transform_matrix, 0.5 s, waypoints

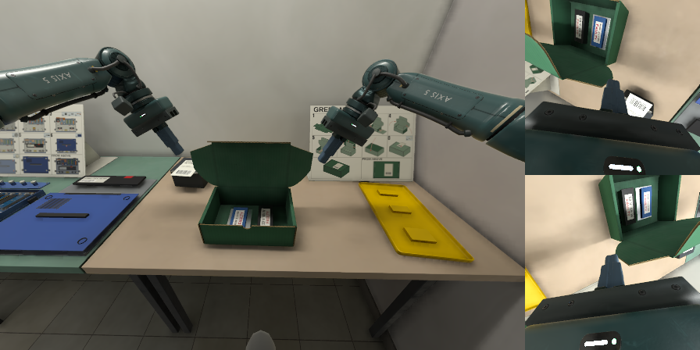R 546 -170 190, 1 43 -90, 3 90 43, 0. L 559 227 209, -2 -43 -90, 3 90 -43, 0. Base. Camera 119 0 406, 84 -1 -54, -1 -100 0
right matrix: -1.000 0.031 0.006 0.546 0.031 0.902 0.431 -0.170 0.008 0.431 -0.902 0.190; gripper: 0.000
left matrix: -0.999 0.031 -0.016 0.559 0.035 0.903 -0.427 0.227 0.002 -0.428 -0.904 0.209; gripper: 0.000
base: 0.000 0.000 0.000

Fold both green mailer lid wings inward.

right matrix: -0.999 0.032 0.009 0.555 0.033 0.904 0.427 -0.170 0.005 0.427 -0.904 0.194
left matrix: -0.999 0.031 -0.013 0.567 0.034 0.905 -0.423 0.224 -0.001 -0.424 -0.906 0.194
